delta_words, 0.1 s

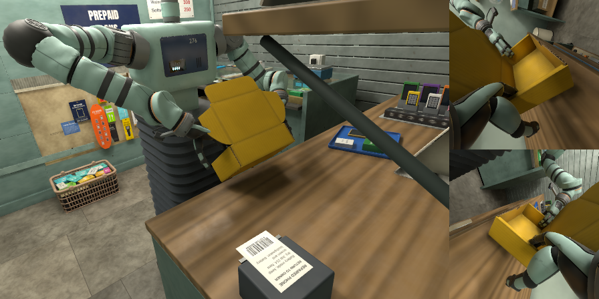R -42 329 629, 36 83 -42, 77 -1 64, 64, tips 13 8 105, 16 85 103, 3 84 104. L 179 333 787, 45 79 -41, 60 8 80, 44, tips 13 -16 104, 18 -70 106, 5 -74 106. Base. Camera 1311, -3 43 90, 100 6 0

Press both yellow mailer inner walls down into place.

R left 8 down 2 near 7 tipaway 0 close 17t500500500i501458497m501465493 L right 13 down 4 away 4 tipaway 1 ccw 2 tipright 1 close 16t500500500i499532492m500538487 B500500500
